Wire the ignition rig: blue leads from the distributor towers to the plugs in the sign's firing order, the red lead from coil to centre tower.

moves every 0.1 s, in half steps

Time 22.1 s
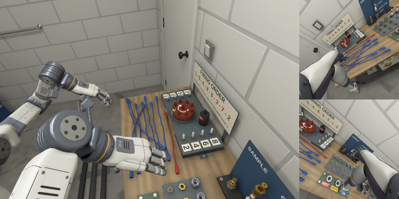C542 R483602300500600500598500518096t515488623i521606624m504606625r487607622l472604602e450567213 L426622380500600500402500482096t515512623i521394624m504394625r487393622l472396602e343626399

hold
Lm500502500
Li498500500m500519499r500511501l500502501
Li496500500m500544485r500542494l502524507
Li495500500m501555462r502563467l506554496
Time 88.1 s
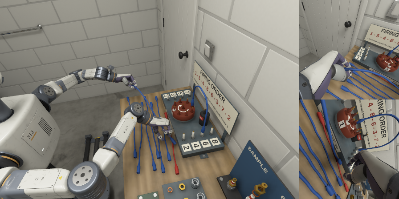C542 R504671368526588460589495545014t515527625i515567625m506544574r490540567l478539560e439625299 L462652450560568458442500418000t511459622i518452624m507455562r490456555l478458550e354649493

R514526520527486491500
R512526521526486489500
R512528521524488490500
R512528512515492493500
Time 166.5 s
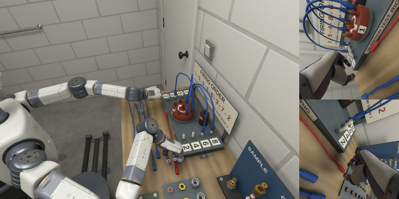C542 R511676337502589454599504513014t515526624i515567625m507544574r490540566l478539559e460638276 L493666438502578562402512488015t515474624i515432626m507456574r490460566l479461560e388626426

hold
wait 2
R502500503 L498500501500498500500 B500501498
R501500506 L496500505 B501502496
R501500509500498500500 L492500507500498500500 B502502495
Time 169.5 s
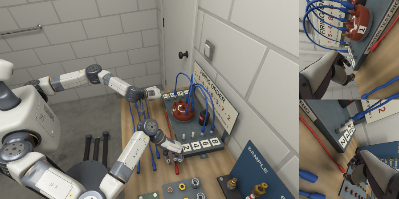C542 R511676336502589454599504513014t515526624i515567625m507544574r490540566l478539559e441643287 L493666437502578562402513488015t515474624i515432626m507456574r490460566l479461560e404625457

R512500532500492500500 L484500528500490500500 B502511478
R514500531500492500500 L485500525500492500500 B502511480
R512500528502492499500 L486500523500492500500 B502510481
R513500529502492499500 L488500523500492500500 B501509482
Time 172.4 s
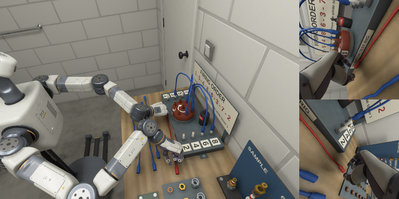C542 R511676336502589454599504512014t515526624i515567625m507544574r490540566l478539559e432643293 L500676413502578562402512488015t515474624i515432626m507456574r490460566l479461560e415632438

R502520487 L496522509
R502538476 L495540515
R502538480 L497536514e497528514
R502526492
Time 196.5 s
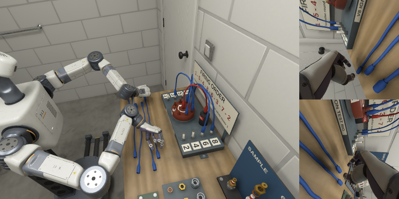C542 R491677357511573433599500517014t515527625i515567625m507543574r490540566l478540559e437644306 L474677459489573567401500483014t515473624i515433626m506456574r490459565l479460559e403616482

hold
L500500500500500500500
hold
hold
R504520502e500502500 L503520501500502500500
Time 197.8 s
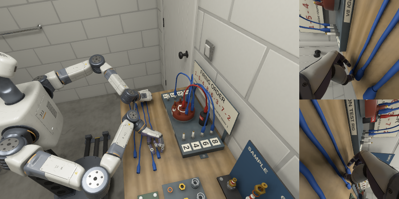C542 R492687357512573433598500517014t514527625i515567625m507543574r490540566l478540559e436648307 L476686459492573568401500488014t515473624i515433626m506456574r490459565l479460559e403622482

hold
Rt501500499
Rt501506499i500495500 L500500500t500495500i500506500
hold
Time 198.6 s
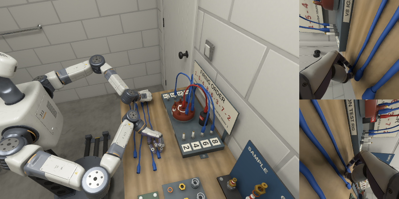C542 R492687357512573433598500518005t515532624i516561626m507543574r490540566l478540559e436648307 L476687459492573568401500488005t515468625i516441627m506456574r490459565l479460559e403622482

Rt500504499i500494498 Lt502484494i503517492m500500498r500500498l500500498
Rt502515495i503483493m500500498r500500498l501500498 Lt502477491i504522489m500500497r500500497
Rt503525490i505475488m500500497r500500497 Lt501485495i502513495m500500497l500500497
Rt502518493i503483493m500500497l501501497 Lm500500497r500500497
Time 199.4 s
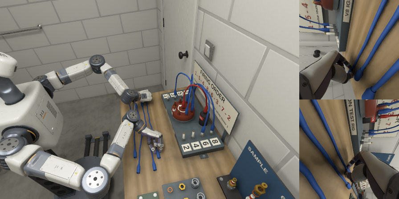C542 R492687357512573433598500517003t515533624i516558625m507544568r490540561l479540555e436648307 L476687459492573568401500488003t515467624i516442625m507456568r490459559l479459554e403622482

Li502513495m500500497r500499497l500500498
Rm500500497r500501497l500501498 L500500500
R501498497505500501500 L498496501495500499500m500500497l500499498
R500490496515500502500m500500497l500501498 L500488504485500498500r499499499e488486519
R500482493525502499500m500501498r499501499l500501498 L500478507475498494500
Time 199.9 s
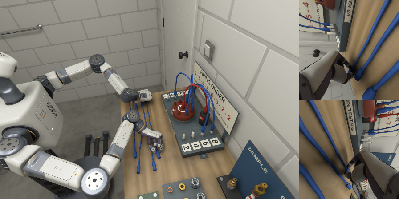C542 R492686357511576436598500518003t515534624i516558625m507544565r491541557l478541552e436648305 L476686459492576564401500488003t515467624i516442625m507456564r490458557l478459552e402621484

R499474491532502495500 L497470507469496488500t502485495i502514495m500499499r499499499
R499468491537504492500 L495462508466496483500t502486495i502513495r500499499
R499460494540506490500t501516495i502485495r500501499 L497450507465496481500t502483494i503516494
R500448496540506490500t502519493i503482493m500500499 L498436504465494481500t502480493i504519492
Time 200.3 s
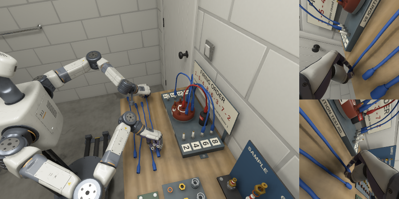C542 R492680357514589457599491514003t515534624i516558625m507545563r490542557l478542551e432648296 L476679460500589545402508484003t516467624i516442625m507455563r490457556l478458551e395619493

R498438497539508491500t502521492i504479491r500501499e486486462 L498424501466492483500t502477491i504522490
R503432501539508491500t502519493i503481492 L505418492465492484500t502479492i502520491e470474528
R509428504539510491500t501511496i500488495 L512414486465492484500t502488496i499513495l500500499
R519434508537510492500t503511496 L524422474465492484500i500513495
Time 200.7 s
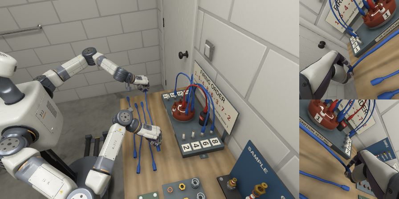C542 R493667358519597482598482504003t514534624i516558625m507545562r490543556l478542551e430645290 L477663457510597523404515476003t514466624i516442625m507455563r490457556l478458551e389615499

R529444513537510492500i502488496 L535436465465492484500t504487496
R538456517538510493500 L547450458466492486500
R545460517538512493500 L554458451466490486500
R552464513538512493500 L559462450466490486500
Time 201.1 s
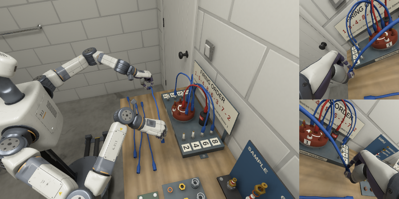C542 R500657362523597507597478491003t516534623i516559625m507545562r490543556l478542551e430645290 L486651448520598499408518466004t516467624i516442625m507455563r490457556l478458550e392615496

R557466510538514493500 L563466453466490486500e532502464
R561470508537514496500 L567468457466488486500t501486496
R563472508537514496500 L570470458464488487500
R567476506537516496500e510500520 L571476459464488487500t501483494i503516494
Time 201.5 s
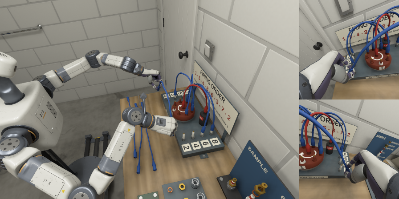C542 R513650365527591530595480475003t516534623i516559625m507545562r490543556l478542551e432647294 L500644438530593477413517454004t516467624i516442625m507455563r490457556l478458550e398616488

R565482507537516496500t502515495i503485494 L571482462464488487500t502480493i503519493
R563488508538516498500t502518494i503482493 L571490462465486488500t502477491i504521491
R560498510538516501500t502521492i504479491 L567496464463486489500t503475490i505525489
R557510510536518502500t502524490i504477489 L564506466464486491500t503472488i505527486
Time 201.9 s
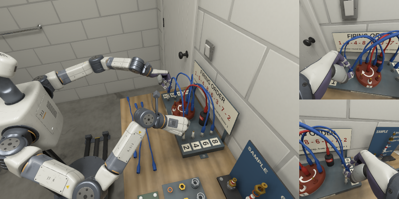C542 R526647367532580550591488460002t516534623i518558625m507545562r490543556l478542551e434648300 L515641430540581458419510443003t516466624i516442625m507455563r490457556l478458550e405620478

R552518513536518502500t503526489i503474487 L560512471464486491500t504471487i506529485
R544526511531518500500t506526489i500472486 L552520478470486493500
R537532503519520500500t508523490i502476488 L544526492481484495500i505528486e516512460
R527530498510518501500t508521492i503479491 L532522502491486496500e512504469
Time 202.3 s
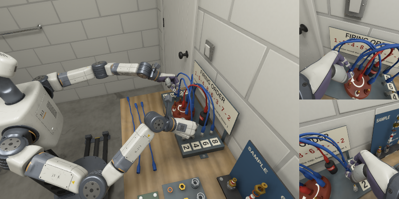C542 R536652370539569561585499447002t513535623i516558625m507545562r490543556l478542551e435652307 L527645425548569446425500433002t515466624i516443625m507455563r490457556l478458550e410625468

R513520499504512500500t506514495i502487495r500501499 L518514506496490498500t504474489i505525488
R503510498t504511497i500489496 L505508504500494500500t503477491i504523490
R500502500499504498500i498488495 Lt502485495i503515494m500500499
Ri501488496 Lt502488496i502513495
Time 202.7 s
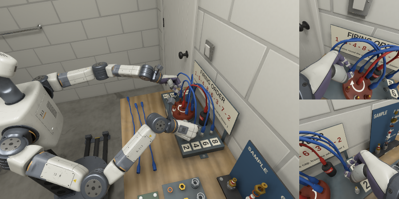C542 R538654369542568560582500442003t516534624i516558625m507545562r490543555l478542550e435653308 L529647426551568448429500430003t515466624i517442626m507455563r490457556l478458550e411626466

R500500500
Lt502487496
hold
hold
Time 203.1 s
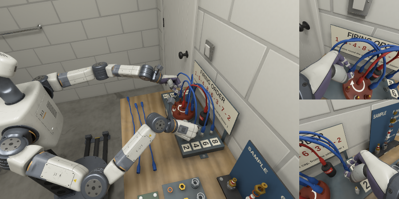C542 R538654369543568560581500442003t517534624i516559625m507545562r490543555l478542550e435653308 L529647426551568448429500430003t515467624i516442625m507455562r490457556l478458550e411626466

hold
R502510499t502515495i502486495 L502510503t502483494i502515494m500500501
R503522498t502516494i502485494 L503520505i503516494
R502528499499500498500t502517494i502483494 L500526504496500498500t502482494i503517494
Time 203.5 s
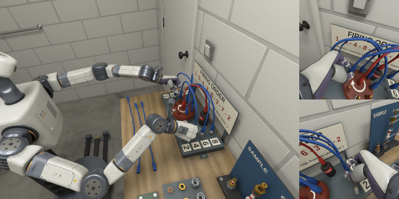C542 R538656369543568560581500442003t517534624i516559625m507545562r490543555l478542550e434654308 L530649426551568448429500430003t515467624i516442625m507455562r490457556l478458550e411627466

R500526500496500498500 L499526503495500496500
R498528501i503483494 L499528503
R499532503497500499500 L501532502497498499500
R501542502497502502500t501519493i503481492 L503538501498496501500t502481493i503520492
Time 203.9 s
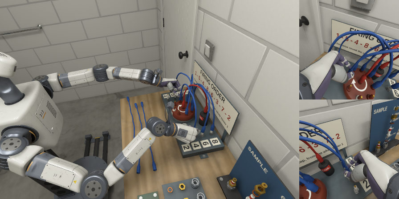C542 R538661369544568558581497442002t518534624i516559625m507545562r490543555l478542550e433657308 L529653427553566446429500430003t516466624i516442626m507455563r490457556l478458550e410630467

R505552501497506507500t501522491i504477490r500500501e498510508 L505548501500494504500t502477491i504523489
R507554503496512509500t501526489i505474488e501506513 L507552500501488506500t502473489i505527487
R508558505496518509500t500529487i506470485 L508556498502482508500t502470487i506530484
R509560506496520509500t500532485i506467482 L510550494502480508500t501466484i506533482
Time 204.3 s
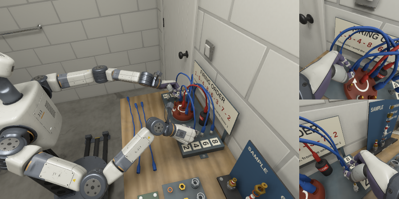C542 R538663369548569554577497436002t519535624i517558625m507545562r490543556l478542551e433657310 L529655427557565450435500424003t518467624i517443625m507455563r490457556l478458550e411632465

R509556506496520509500t501535482i507464479 L511550496501480509500t502463482i507536479
R510548505497514507500 L511544496501486506500t502464482
R509538504 L510536497500492504500
R507524503500502504500 L508522498499498503500
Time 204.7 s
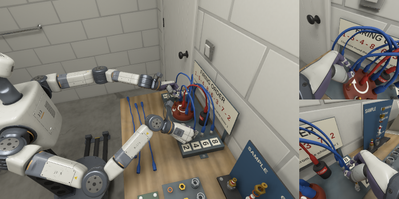C542 R538663369553568550571496429001t520535623i517558625m507545562r490543556l478542551e434658313 L529655427562565456442501419002t518466624i517443625m507455563r490457556l478458550e411632464

R505510501499502503500 L505508497499500503500
R504508502 L505508497
L503508498
R503510501501500502500
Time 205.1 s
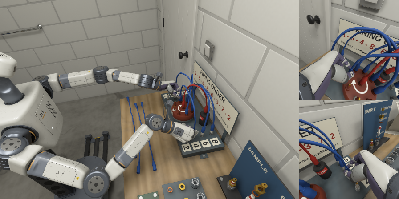C542 R538663369554569549570496429001t518535623i516558625m507545562r490543556l478542551e434658312 L529655427562565456442500419002t517466624i516443625m507455563r490457556l478458550e411632465

hold
hold
hold
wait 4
R503506501t502520492i504479491 L503506498500500500500t502479492i504522491
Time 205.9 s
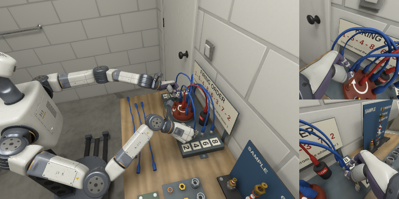C542 R538663369554568550570496429001t518535623i516558625m507545562r490543556l478542551e434658312 L529655427562565456442500419002t517466624i516443625m507455563r490457556l478458550e411632465

R503500501t500502499i500498499 L502502499t500498499i500502499e501492502
R503500501500500500500t500498500i500502500 L502502499t500502500i500498500
R501498502t500496500i500504500 Lt500504500i499497500
Rt500494500i500507500m500500502r500499502l500499501 L500500500t500507500i499492500m500500502r500501502l500501501
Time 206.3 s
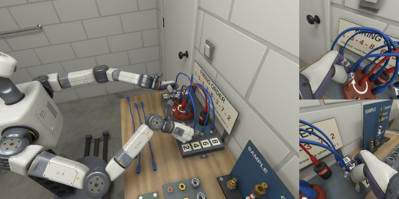C542 R538662369554568550570496429007t517532624i516562625m507545562r490543556l478542551e434658312 L529655427562565456442500419007t516469624i515439626m507455563r490457556l478458550e411631465

R498498497t499493501i500507500m500499505r500498503l500498504 L497498502t499507500i499492499m500502504r500502504l501502505
R479492480498500501500t498496501i499504500m499499508r500497504l501497504 L476496514502500499500t499503500m500501508l500501504
R457484460494498501500m499499507r500498505l501498505e483502445 L450494530505502501500i500498500m500500505r500501506l501501506
R438476448481490507500m500500503r500500504l500500503e483490429 L428496539518508510500m500500502
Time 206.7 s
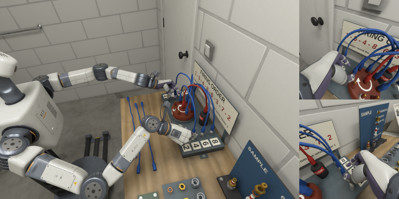C542 R532660364553570548571495430014t516526625i515567625m506543570r490540562l479539556e432658307 L522654431561567457441502419015t516474624i515432625m507456570r490459562l478460556e408631472

R430478446468484512500m500500502r500500504l500500503e484476428 L421498539530514519500i500501500m499500502r500501504l501501504
R429482447458480516500m500500502r500500502l500500503 L421502536539516526500r500500502l500500502
R432490452456478517500r500500502 L424506532542518526500i500501500r500500502
R433498459455478518500m500500502r500500502 L427506526542518526500m500500502r500500502l500500501
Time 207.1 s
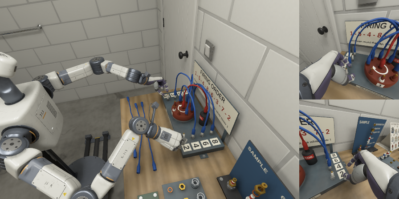C542 R517658353539586532581484443014t515527625i515567625m506543572r490541565l478539559e429653293 L506655438544585472431512428014t516474624i515432625m506456571r490460565l478461559e402625484

R436502464455478515500m500500502 L427508523542518526500m500500502e480460529
R440504471455478515500 L433506517540518527500m500500502
R443508476456480517500m500501501 L435510516542518526500m500500502
R445512482455480518500 L439512511542518526500
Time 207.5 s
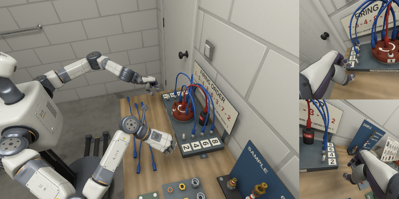C542 R505659346526596507590478462014t515527625i515567625m506543574r490540566l478539559e427649286 L491658442525597494421517442014t516474624i515433625m506457574r490460566l478461560e399618488

R450516486456480517500 L442518509542518526500
R454518490456478517500 L449518505539518526500
R458520493456480517500 L452524501539516526500
R461524498455480515500 L455526499541516525500e509478483
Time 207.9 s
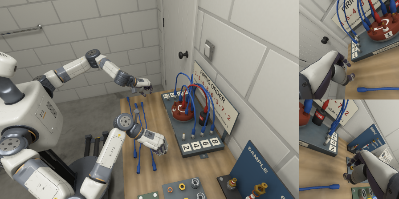C542 R495663343516597480596480483014t515527625i515567625m507544574r490540566l478539559e427646285 L479662444508598520411516457014t516474624i515433625m506457574r490460566l478461560e398615488

R465528500455480515500 L458530497542518526500
R471530501456478517500 L466534495541518525500
R476532503458480516500e511492514 L470540493539516526500
R480538505458480516500e512492516 L474544492541516525500
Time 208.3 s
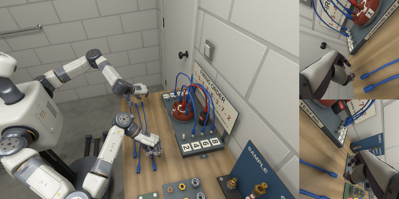C542 R488669342512587453599488503014t515527625i515567625m507544574r490540566l478539559e429645287 L472669444495588547404510472014t516474624i515433625m506457574r490460566l478461560e402612483

R483540506458480516500 L480544494541516525500
R489536504463482513500 L487538494534516522500
R492532502471486510500 L492534495526512517500
R497526502483492506500 L498526497515506510500
